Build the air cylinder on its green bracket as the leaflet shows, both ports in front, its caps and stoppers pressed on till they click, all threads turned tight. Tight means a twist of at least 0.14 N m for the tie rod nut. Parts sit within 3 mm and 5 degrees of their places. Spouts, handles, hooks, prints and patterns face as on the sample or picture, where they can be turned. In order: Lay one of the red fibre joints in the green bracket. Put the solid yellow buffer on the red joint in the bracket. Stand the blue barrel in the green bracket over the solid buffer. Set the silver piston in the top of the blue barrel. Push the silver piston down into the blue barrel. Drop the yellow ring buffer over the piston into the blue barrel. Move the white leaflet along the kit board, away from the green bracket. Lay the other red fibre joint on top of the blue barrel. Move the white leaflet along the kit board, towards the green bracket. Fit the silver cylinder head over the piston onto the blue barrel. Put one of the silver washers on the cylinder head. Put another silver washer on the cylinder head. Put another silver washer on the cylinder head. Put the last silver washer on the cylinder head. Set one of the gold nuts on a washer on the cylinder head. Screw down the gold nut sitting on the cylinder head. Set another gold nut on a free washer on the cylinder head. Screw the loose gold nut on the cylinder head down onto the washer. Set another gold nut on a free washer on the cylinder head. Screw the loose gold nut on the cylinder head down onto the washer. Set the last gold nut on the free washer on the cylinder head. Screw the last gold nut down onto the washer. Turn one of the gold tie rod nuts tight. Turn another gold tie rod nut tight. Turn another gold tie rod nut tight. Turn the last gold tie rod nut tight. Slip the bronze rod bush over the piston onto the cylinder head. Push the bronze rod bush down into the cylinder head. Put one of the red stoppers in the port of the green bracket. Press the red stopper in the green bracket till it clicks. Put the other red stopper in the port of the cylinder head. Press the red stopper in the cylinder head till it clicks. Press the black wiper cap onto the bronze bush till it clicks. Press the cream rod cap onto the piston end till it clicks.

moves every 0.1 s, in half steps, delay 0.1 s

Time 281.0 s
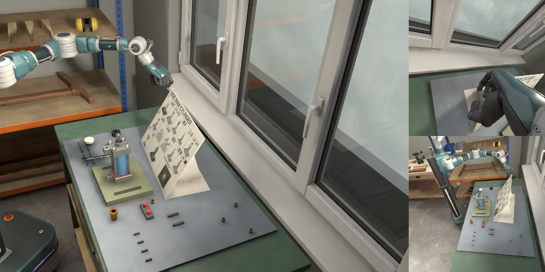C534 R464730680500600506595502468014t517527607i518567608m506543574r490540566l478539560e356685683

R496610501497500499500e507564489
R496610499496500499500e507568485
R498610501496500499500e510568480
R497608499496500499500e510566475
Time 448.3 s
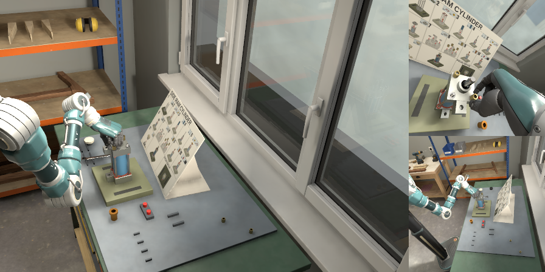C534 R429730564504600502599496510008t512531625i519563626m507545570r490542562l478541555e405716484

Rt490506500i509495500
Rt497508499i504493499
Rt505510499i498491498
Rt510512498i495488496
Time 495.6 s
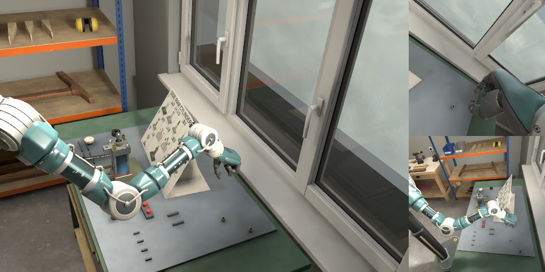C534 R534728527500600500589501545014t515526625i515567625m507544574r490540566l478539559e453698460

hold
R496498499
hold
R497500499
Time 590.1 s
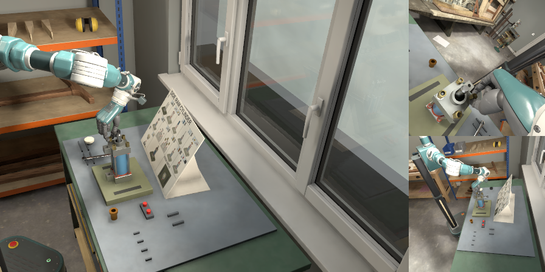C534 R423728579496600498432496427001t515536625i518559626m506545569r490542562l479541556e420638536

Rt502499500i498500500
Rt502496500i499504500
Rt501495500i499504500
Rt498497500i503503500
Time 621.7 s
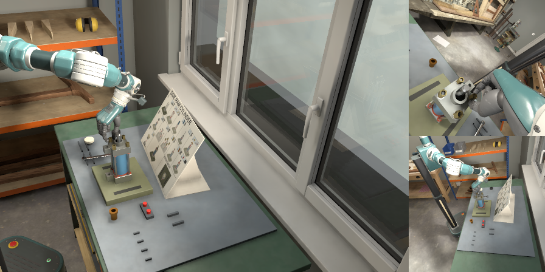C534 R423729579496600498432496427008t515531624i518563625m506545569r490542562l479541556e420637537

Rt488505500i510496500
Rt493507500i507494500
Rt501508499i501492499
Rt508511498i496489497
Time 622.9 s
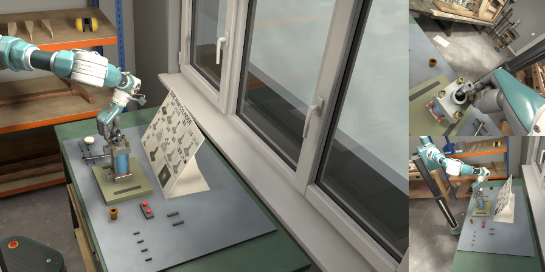C534 R423729579496600498432496427000t512537625i520558626m506545569r490542562l479541556e420638536

Rt508512495i498487495
Rt507513495
Rt503499500i499501500
Rt501496500i500504500
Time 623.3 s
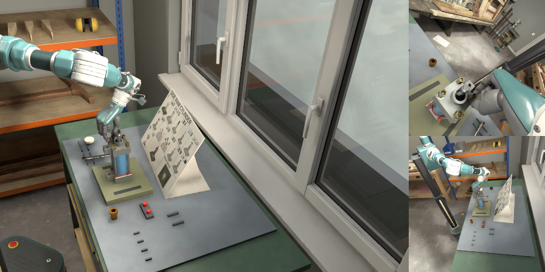C534 R423729579496600498432496427002t517535625i516559626m506545569r490542562l479541556e420637537

Rt500496500i500504500
Rt496497500i503503500
Rt491500500i508500500
Rt488504500i511497500
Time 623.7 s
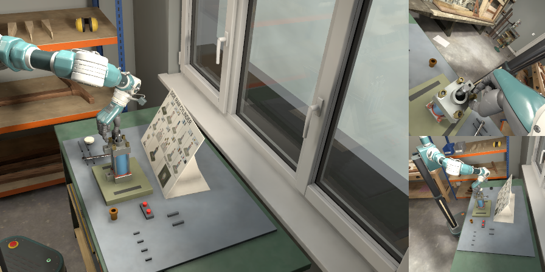C534 R423729579496600498432496427008t513532625i519563626m506545569r490542562l479541556e420637537

Rt490506500i509495500
Rt497507499i503493499
Rt505510499i497490498
Rt510512497i494487496
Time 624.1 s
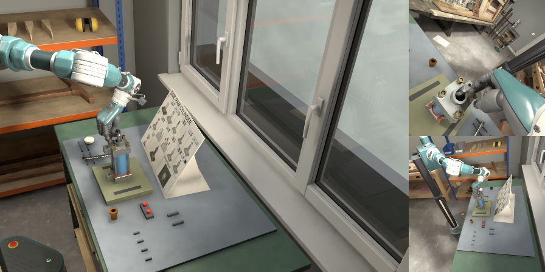C534 R423729579496600498432496427000t506540624i527556625m506545569r490542562l479541556e420638537

Rt511507499i495491497
hold
Rt509507498i496491496
Rt509508497
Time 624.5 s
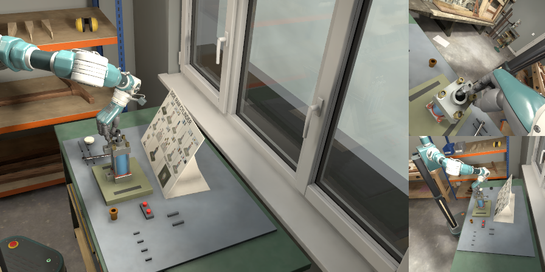C534 R423729579496600498432496427000t509539625i524557626m506545569r490542562l479541556e420638536

R497500499t510509497i496490496
Rt510510496i496489495
hold
Ri497488495
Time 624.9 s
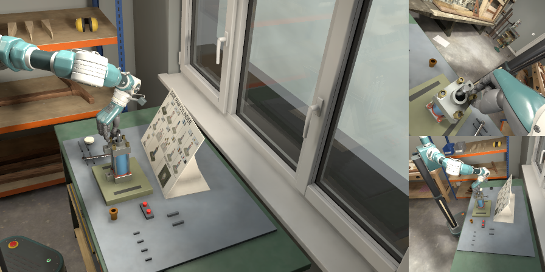C534 R423729579496600498432496427000t513537625i519559626m506545569r490542562l479541556e420637537

Rt508513496i499487496
Rt503500500i498500500
Rt502497500i499503500
Rt501496499i499504499
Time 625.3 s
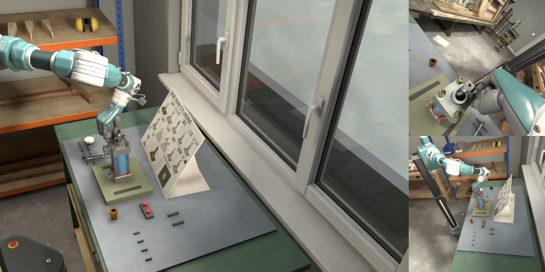C534 R423729579496600498432496427004t517534625i516560626m506545569r490542562l479541556e420637537

Rt498497499i501503499
Rt493499500i506501500
Rt489502500i510498500
Rt489505500i510495500
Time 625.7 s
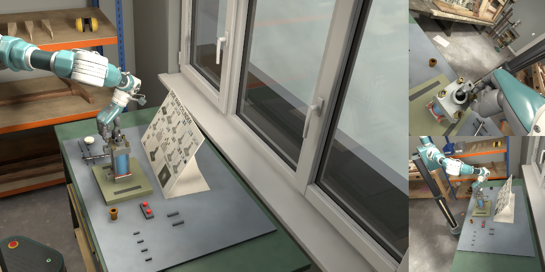C534 R423729579496600498432496427007t510532624i522562625m506545569r490542562l479541556e420637537

Rt495507500i506494500
Rt502509499i499492499
Rt508512498i495489497
Rt509511497i494488496
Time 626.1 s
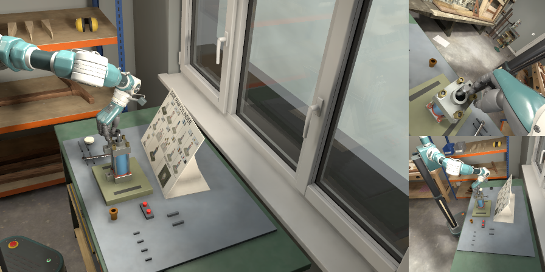C534 R423729579496600498432496427000t507541624i526556625m506545569r490542562l479541556e420637537

Rt510506499i496491497
Rt510506499
Rt510507498i497491496
Rt510509497i496490496
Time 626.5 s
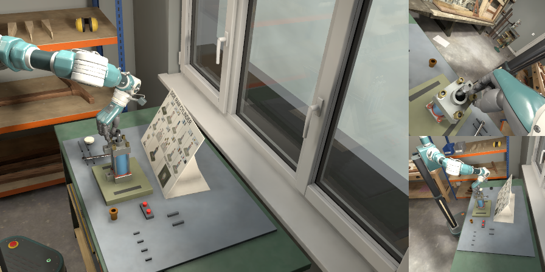C534 R423729579496600498432496427000t510539625i524557626m506545569r490542562l479541556e420637537

Ri496489495
Rt509511496i496489496
Ri497488495
Rt508512495
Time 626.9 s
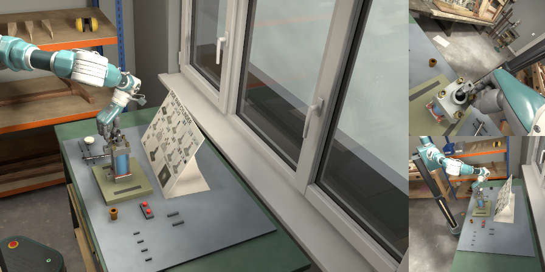C534 R423729579496600498432496427000t513536625i518559626m506545569r490542562l479541556e420637537

hold
Rt503498500i498502500
Rt502495500i498505500
Rt501496500i500504500
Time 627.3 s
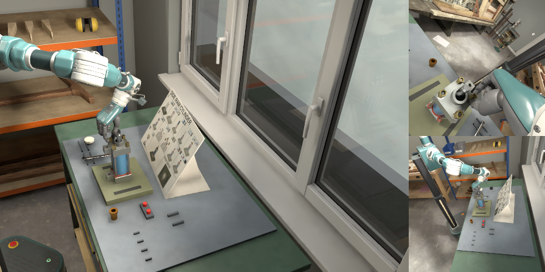C534 R423729579496600498432496427004t517534625i515561626m506545569r490542562l479541556e420637537

Rt496498500i505502500
Rt491501500i509499500
Rt488504500i510496500
Rt491506500i507494500
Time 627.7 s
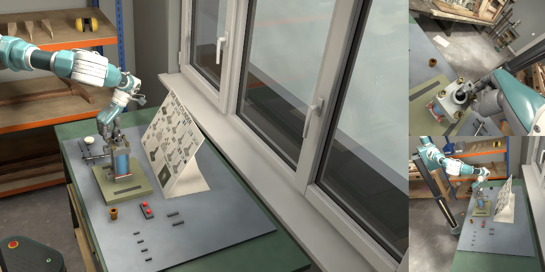C534 R423729579496600498432496427005t508533625i524561626m506545569r490542562l479541556e420637537

Rt499508499i502493499
Rt506511498i496490497
Rt510512498i494488496
Rt510507499i495491497
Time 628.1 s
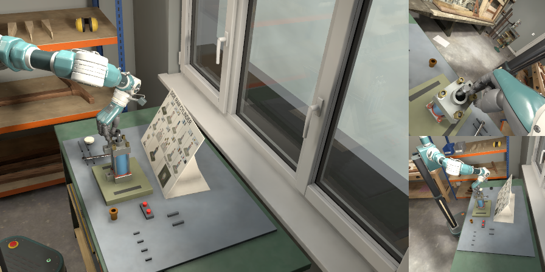C534 R423729579496600498432496427000t507541624i525556625m506545569r490542562l479541556e420637537

hold
Rt510507498
Rt509508497i496490496
Rt509509496
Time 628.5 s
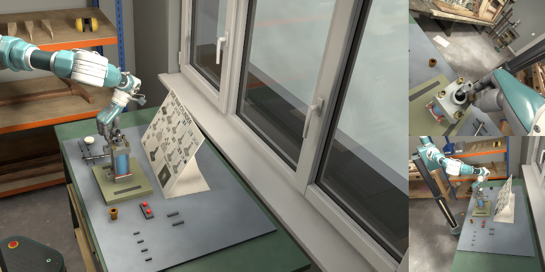C534 R423729579496600498432496427000t510538625i523557626m506545569r490542562l479541556e420637537

Rt509511496i496489495
hold
Rt508513495
hold
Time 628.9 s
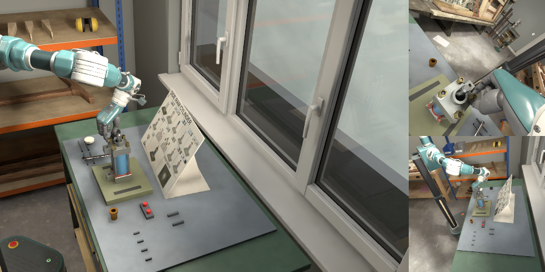C534 R423729579496600498432496427001t514536625i518559626m506545569r490542562l479541556e420637537

Rt503499500i498500500
Rt502496500i498503500
Rt501495500i498504500
Rt498497500i502503500
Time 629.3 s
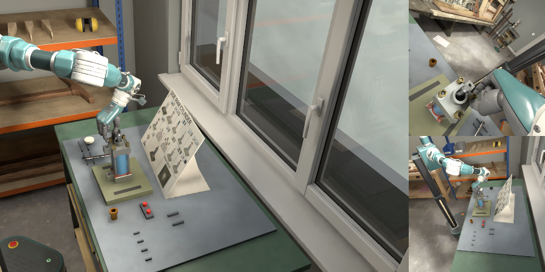C534 R423729579496600498432496427006t517533624i516561626m506545569r490542562l479541556e420637537

Rt492500500i507501500
Rt489504500i511497500
Rt490506500i510495500
Rt496507499i504494499
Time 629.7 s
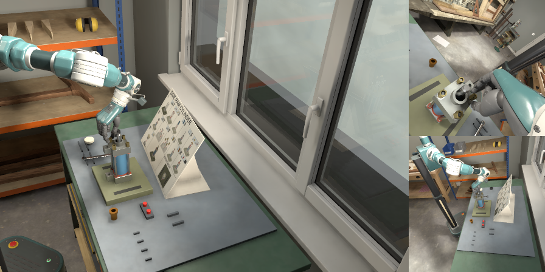C534 R423729579496600498432496427003t506535625i527560626m506545569r490542562l479541556e420637537

Rt504509499i498491498
Rt509511498i494488497
Rt511507499
Ri496491497
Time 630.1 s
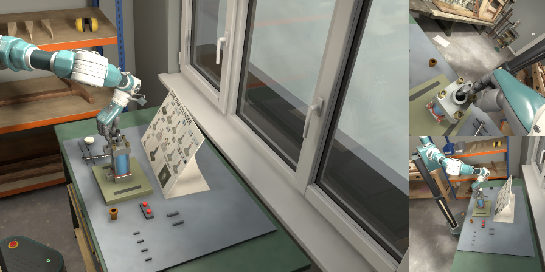C534 R423729579496600498432496427000t508540624i525556626m506545569r490542562l479541556e420637537

Rt509507498i496491496
Rt509508497
Rt509509496i496490495
R497500499t509510496
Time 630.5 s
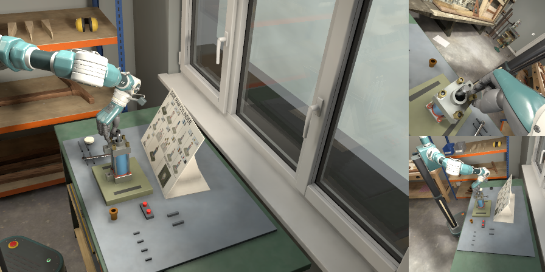C534 R423729579496600498432496427000t511538624i522558626m506545569r490542562l479541556e420637537

Rt508511496i496488495
Rt508512496
hold
Rt503500500i499500500
